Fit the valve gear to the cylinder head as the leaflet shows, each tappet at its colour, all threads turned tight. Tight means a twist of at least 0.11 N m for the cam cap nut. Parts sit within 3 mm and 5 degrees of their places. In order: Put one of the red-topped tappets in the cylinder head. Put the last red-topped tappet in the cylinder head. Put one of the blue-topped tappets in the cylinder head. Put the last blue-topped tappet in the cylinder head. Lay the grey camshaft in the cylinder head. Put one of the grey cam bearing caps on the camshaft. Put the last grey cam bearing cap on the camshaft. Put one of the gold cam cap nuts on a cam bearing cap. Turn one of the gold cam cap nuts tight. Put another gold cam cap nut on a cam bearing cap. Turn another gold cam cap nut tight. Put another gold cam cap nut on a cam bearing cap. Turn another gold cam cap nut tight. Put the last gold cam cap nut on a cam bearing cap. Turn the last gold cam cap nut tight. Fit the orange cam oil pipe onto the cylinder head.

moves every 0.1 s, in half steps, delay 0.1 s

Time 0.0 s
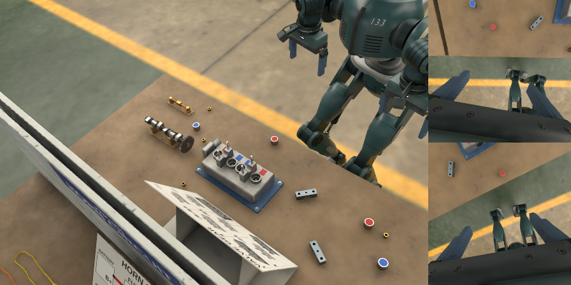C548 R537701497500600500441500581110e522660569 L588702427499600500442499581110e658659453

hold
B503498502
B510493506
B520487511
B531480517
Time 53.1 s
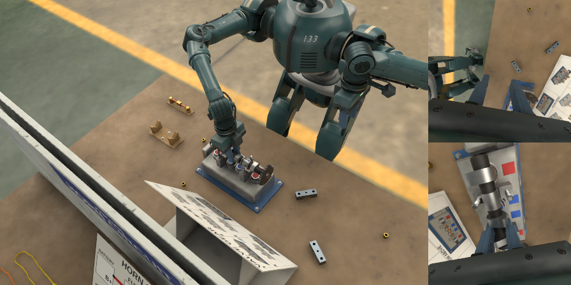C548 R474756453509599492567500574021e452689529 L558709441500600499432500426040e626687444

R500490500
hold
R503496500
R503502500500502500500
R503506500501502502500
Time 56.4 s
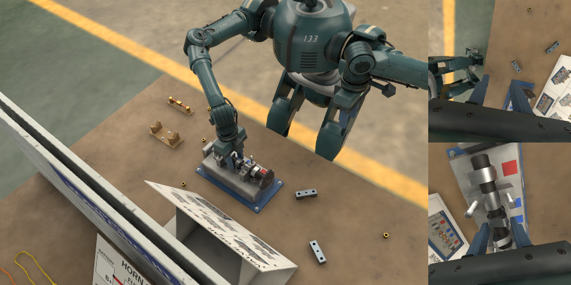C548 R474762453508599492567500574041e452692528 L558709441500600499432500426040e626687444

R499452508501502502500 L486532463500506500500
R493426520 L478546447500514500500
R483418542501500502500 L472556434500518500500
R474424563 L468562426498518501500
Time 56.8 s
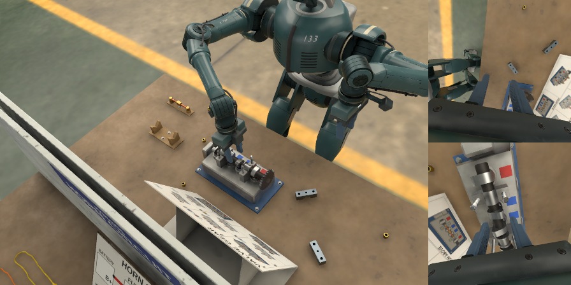C548 R474752455507600493568501574041e451687531 L555716434500600500429500430040e624688442

R469436582503500500500 L469566424498520501500
R466446592504500502500 L469566424498520501500
R464454596e463464589 L468564422497520500500e464502484
R463456599504498502500 L467566420497520500500
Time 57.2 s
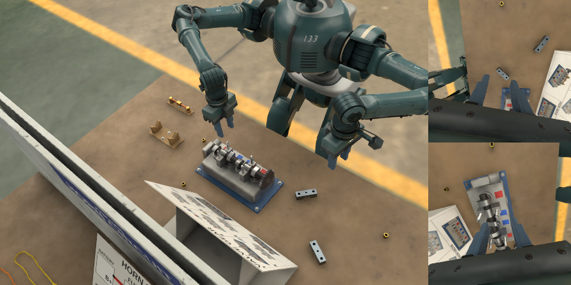C548 R468738472506600494568501574041e443677546 L548730418500600500419500441040e619691439

R465456598 L468564422498520501500
R464454596504500502500 L469568424498520501500
R462454597 L469568424497520500500
R462456597504500502500 L467568425497520500500
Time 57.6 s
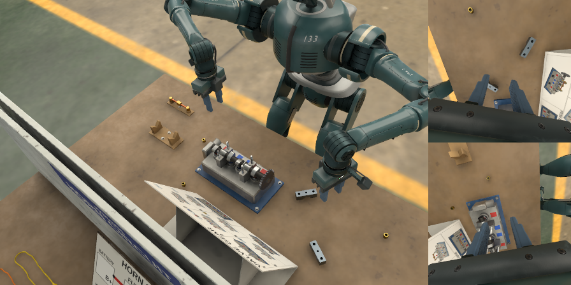C548 R460728493504600495567501574041e436672567 L541745401500600501411501454040e609693435

R463456599e492496595 L468570426498520501500
R464456596504500502500 L470572428497518502500
R463456599504500502500 L475572439497514502500
R463458599504498502500 L479570454498508501500
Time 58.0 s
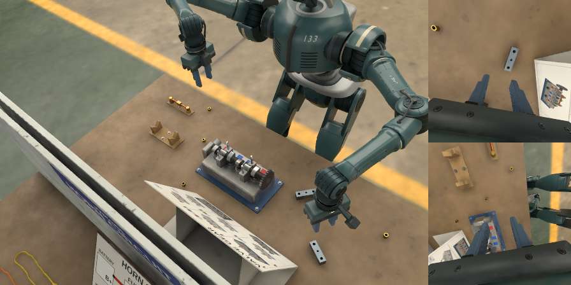C548 R452718514503600497567501574041e434672588 L534760386500600500405500467040e594699431

R463460599502498503500 L487556472
R462462597502500503500 L495538489
R462468594504500502500e512526571 L499520498
R466476589504500502500
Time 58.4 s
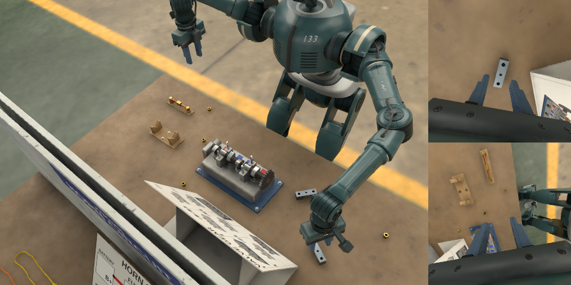C548 R445709535501600498567501574041e434678606 L532773379500600500404500471040e586705431

R476496562
R487516529
R496518508503500500500 L499500498
hold
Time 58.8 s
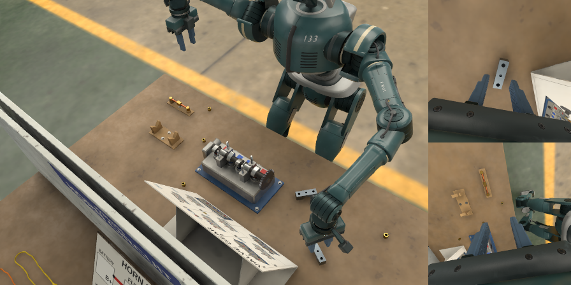C548 R440708548500600499567501574041e436684617 L532774380500600500404500471040e586706431

R500502500
hold
L500500500499502498500
L500514500
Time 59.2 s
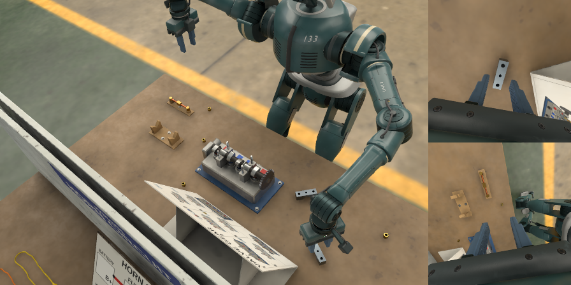C548 R440709548500600500567500574041e436684617 L531774379500600500404500471040e586706431

L497530500500504500500
L497538500
L497532500
L500520500
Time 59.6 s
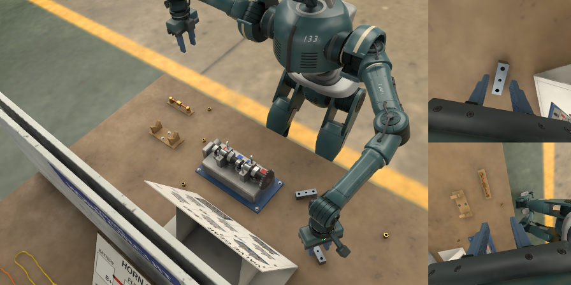C548 R440709548500600500567500574041e436684617 L531780379500600500404500473040e585708431

hold
hold
L502500499500500500460
hold
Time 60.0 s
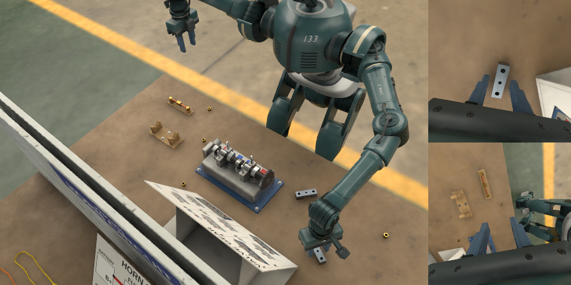C548 R440709548500600500567500574041e436684617 L531782379500600500404500473040e584709431

L500500500
hold
hold
hold
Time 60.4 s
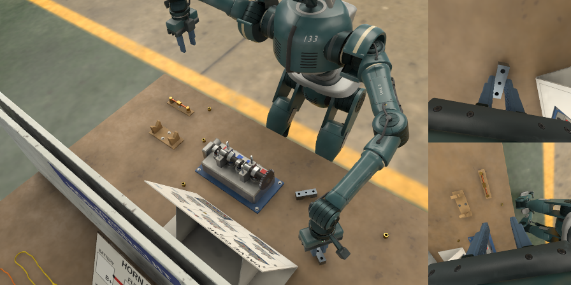C548 R440709548500600500567500574041e436684617 L531782379500600500404500473020e584709431

hold
L500488500
L500472500
L500444500e504468499
L498420501
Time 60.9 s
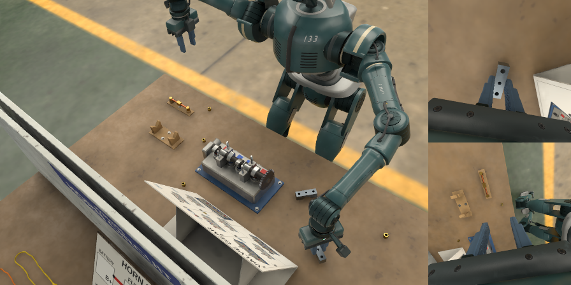C548 R440709548500600500567500574041e436684617 L531778379500600500404500473020e585708431

L491404511
L483400525502504499500
L469406542502512499500
L455420557500518500500
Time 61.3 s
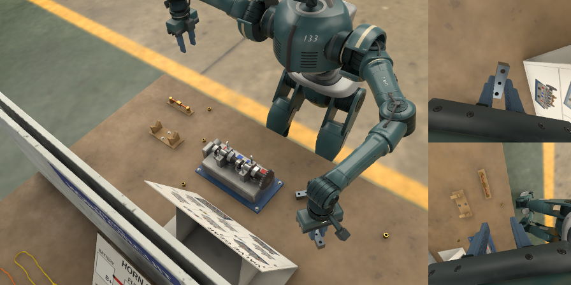C548 R440709548500600500567500574041e436684617 L528757383500600500403500475020e586699431

L446440569500524500500
L441452578502528499500
L434464583502530499500e473476507
L433474584500532500500e469476508
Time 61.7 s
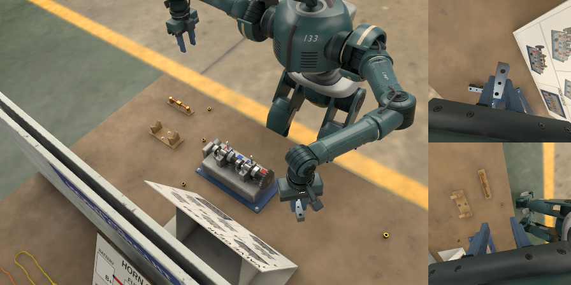C548 R440709548500600500567500574041e436684617 L517744398501600500400501494020e585692432

L432482587500532500500
L432486587500532500500
L434492586500532500500
L432494587501532502500
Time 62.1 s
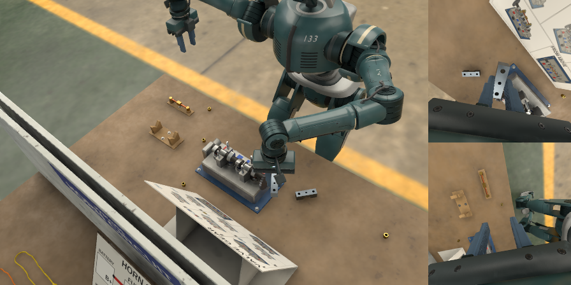C548 R440709548500600500567500574041e436684617 L502740417501600499402501518020e577688434

L432496587503530500500
L432498590502532499500e438490520
L432498587500532500500e436488524
L432498587498532501500
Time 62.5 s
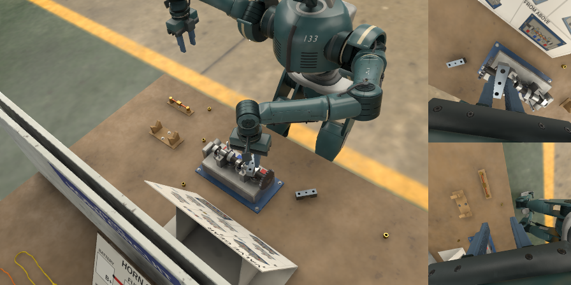C548 R440709548500600500567500574041e436684617 L487740436501600500409501541020e565687437

L434502586500532500500
L432504587500532500500
L436506582500528500500
L443512571500524500500
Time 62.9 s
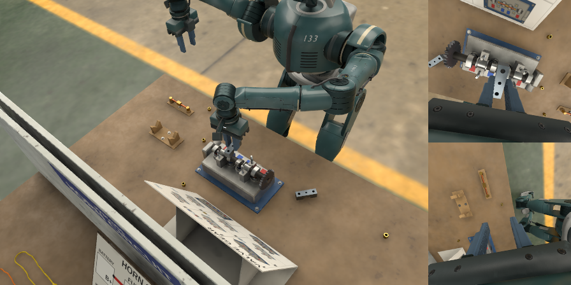C548 R440709548500600500567500574041e436684617 L473740455501600500421501561020e550686444

L461520548501514502500
L481524524501506502500
L496518505
L500508500
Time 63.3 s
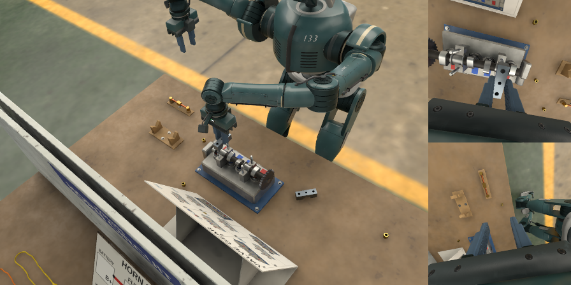C548 R440709548500600500567500574041e436684617 L466744464501600500427500568020e540689450

hold
hold
hold
L499502496500498500500
L497504492
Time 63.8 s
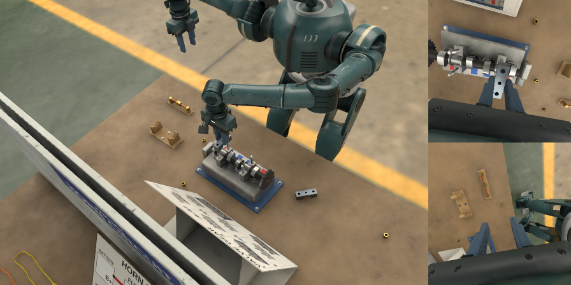C548 R440709548500600500567500574041e436684617 L466745464500600500427500568020e540689450

L496508495500498500500
L497510500
L500512500
L500512500
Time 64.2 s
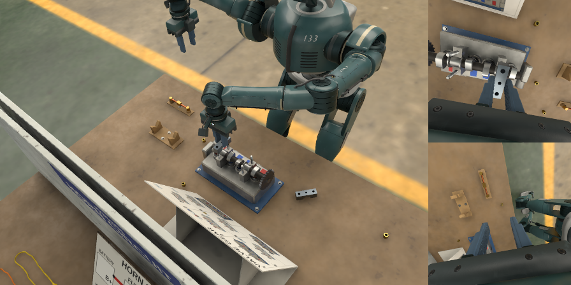C548 R440709548500600500567500574041e436684617 L465747463500600500426500567020e540690450

L500512500
L500512500
L500512500
L500510500
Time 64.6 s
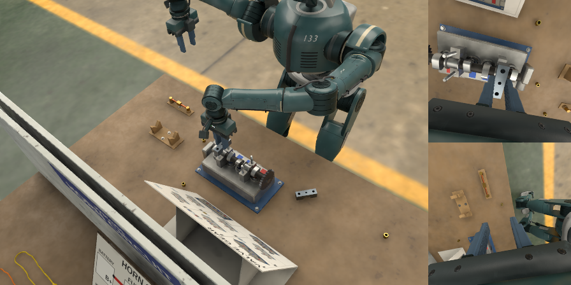C548 R440709548500600500567500574041e436684617 L465750463500600500426500567020e540691449

L502510499
L502512499
L500512500
L500512500
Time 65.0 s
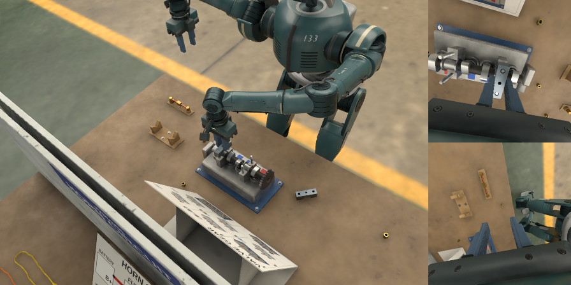C548 R440709548500600500567500574041e436684617 L465752463500600500426500567020e540693449

L500510500
L500510500
L500512500
L500512500
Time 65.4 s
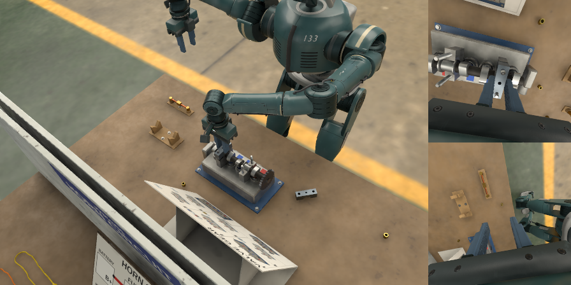C548 R440709548500600500567500574041e436684617 L465754463500600500426500567020e540694449

L502510499
hold
hold
L500502500499500498510
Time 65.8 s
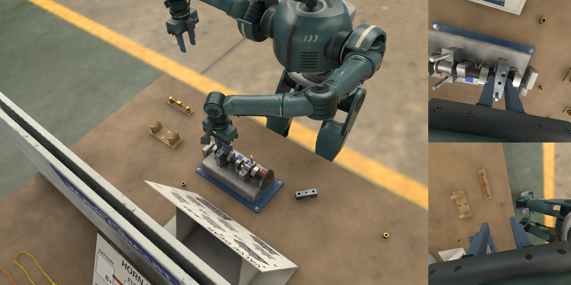C548 R440709548500600500567500574041e436684617 L465756463500600501426500567020e540695449

L500502500499500498507
hold
hold
L500496500
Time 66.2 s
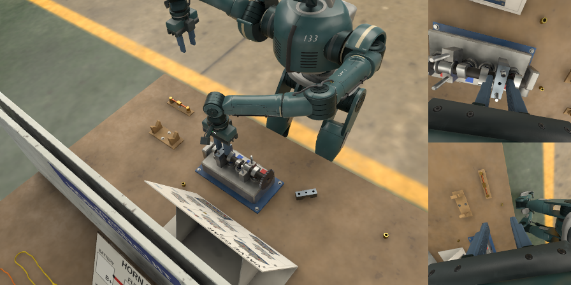C548 R440709548500600500567500574041e436684617 L466756463501600500426500567027e539695449

L500482500
L504466499
L523452491500494500500e527466490
L546450479500486500540
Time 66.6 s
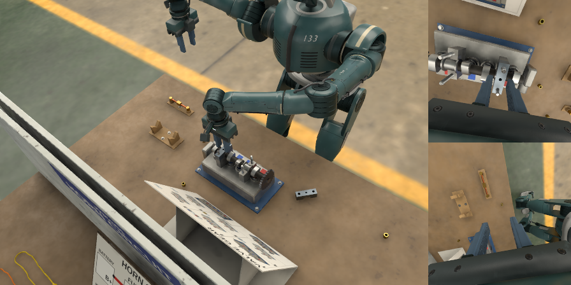C548 R440709548500600500567500574041e436684617 L466751463501600500426500567027e540693449

L570460466500476500540
L584478459501468502540
L590490454501464502540
L593496454502464499540
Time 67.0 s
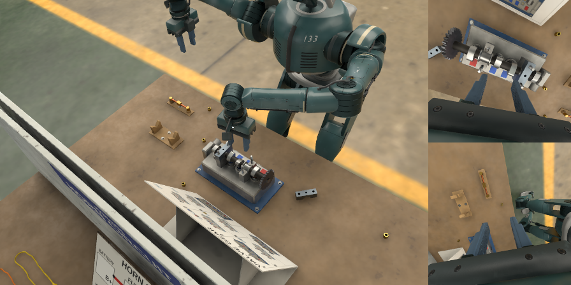C548 R440709548500600500567500574041e436684617 L482744455500600500414500551052e554687442

L591500455502464499500
L591504455502464499500e592498477
L591506455500464500500e593498484
L590506457500464500500
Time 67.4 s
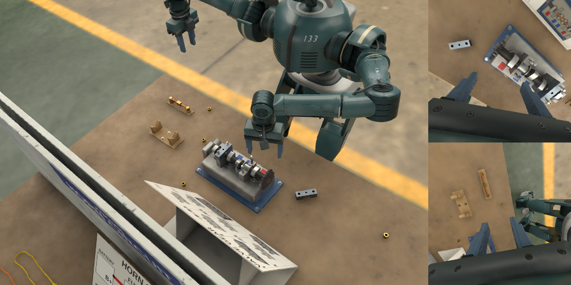C548 R440709548500600500567500574041e436684617 L502744445500600500403500526087e575686435

L591510455502464499500
L589516455502464499500
L581538458499468498500
L568560465499474498500
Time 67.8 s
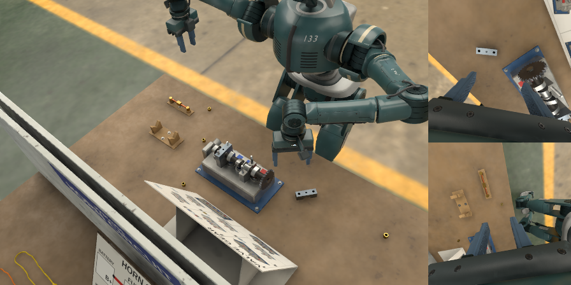C548 R440709548500600500567500574041e436684617 L521747435499600500400499499087e595689433

L548582475500484500500
L530594483e520528500
L514590492500498500500e500524497
L503576498
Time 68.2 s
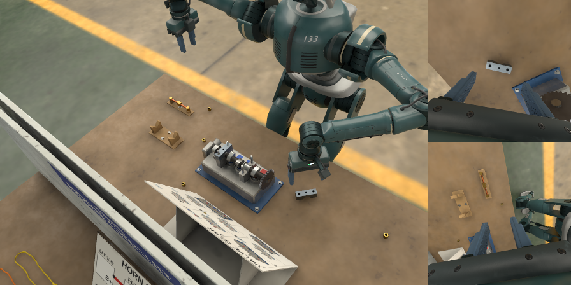C548 R440709548500600500567500574041e436684617 L531765430500600500401500489087e605696434

L500556500500500500500
L500536500
L500516500
hold
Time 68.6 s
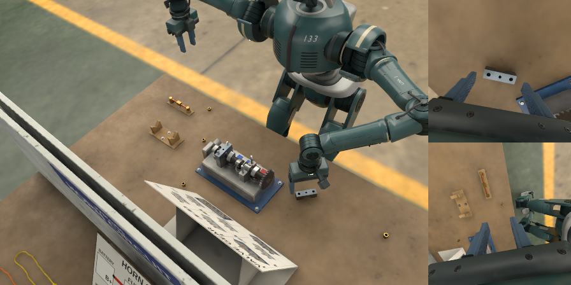C548 R440709548500600500567500574041e436684617 L531776430500600500401500489087e604701433

hold
L499516498499502498500
L498532497500504497500
L499534498
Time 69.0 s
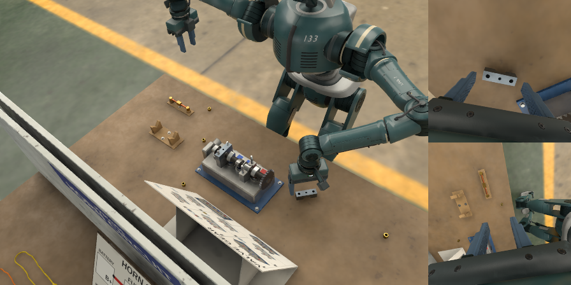C548 R440709548500600500567500574041e436684617 L531778430500600499400500490087e604701432

L500524500
L500514500
hold
L500500500
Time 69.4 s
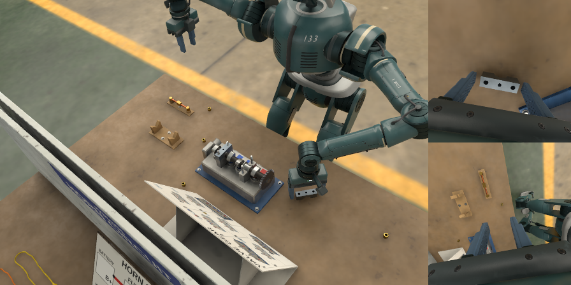C548 R440709548500600500567500574041e436684617 L531783430501600500400501491087e602703432

L500500500500500500460
L500500500500500500460
L500500500500500500460
L500500500500500500460
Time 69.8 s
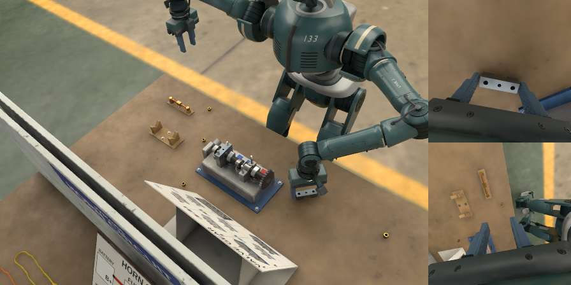C548 R440709548500600500567500574041e436684617 L531783430501600500400501491070e602703432

L500498500500500500490
L500498500500500500490
L500496500500500500490
L500484500
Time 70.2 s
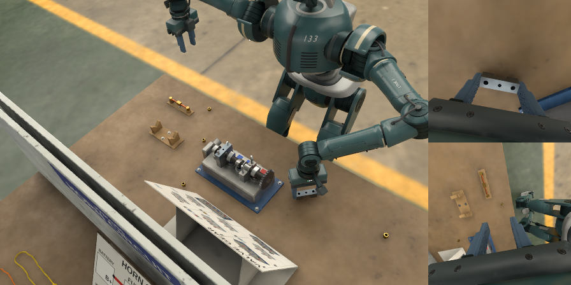C548 R440709548500600500567500574041e436684617 L531783430501600500400501491068e602703432

L500468500
L500444500
L498422501
L494406502e509462506
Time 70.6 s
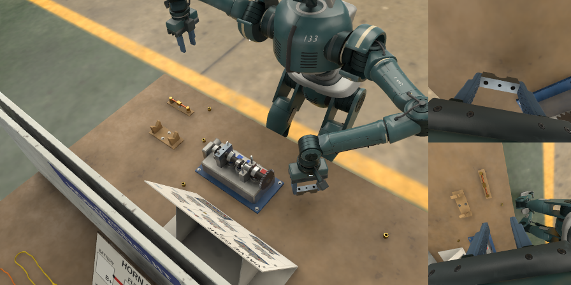C548 R440709548500600500567500574041e436684617 L531774430501600500400501491068e603701432

L489400505e499458506
L475400511500494500500e485462503
L461408514500484500500e467462502
L444430519500474500500e446462500
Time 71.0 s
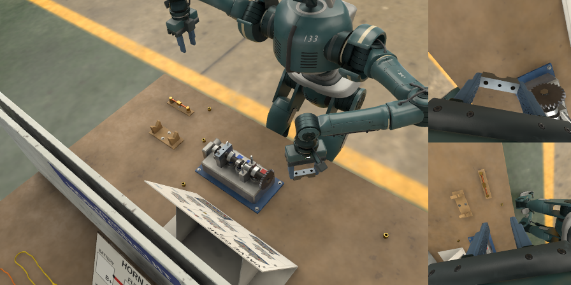C548 R440709548500600500567500574041e436684617 L527752431501600500401500487068e603693433

L432454522500468500500e436468500
L428476523501464502500e431478501
L428490523501464502500e431484504
L429498525500464500500
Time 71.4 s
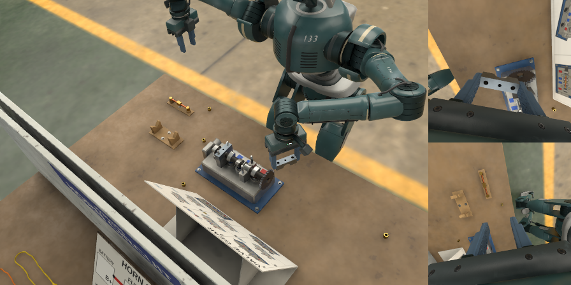C548 R440709548500600500567500574041e436684617 L512744436501600500407501463068e590686434

L429500525500464500500
L428502523500464500500
L429502522501464502500
L432504522500466503500
